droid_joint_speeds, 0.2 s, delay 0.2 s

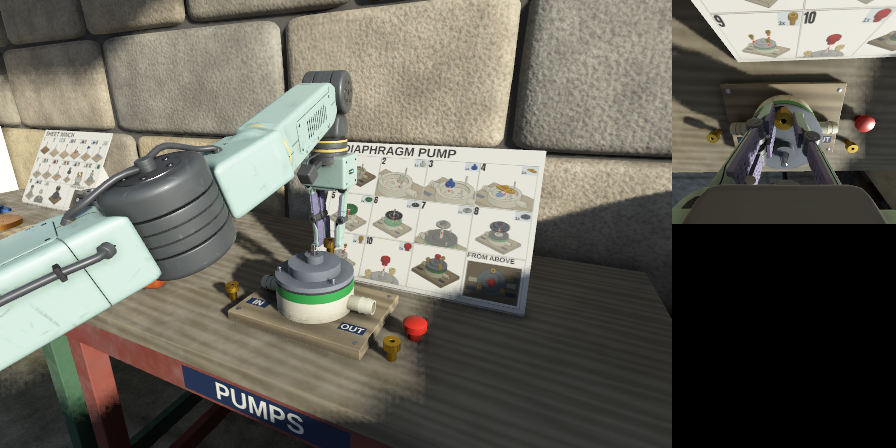R joints 31 107 -86 41 -82 106 -170, 884 -108 126, 0 0 -100, 3 -100 0, 22. Torso joints 560. Base. Camera 322 -442 372, 82 47 -33, 49 -87 -1

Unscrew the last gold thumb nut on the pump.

[0.00, 0.00, -0.01, 0.00, 0.01, 0.00, 0.24, 0.73, 0.000, 0.000, 0.000, 0.00]
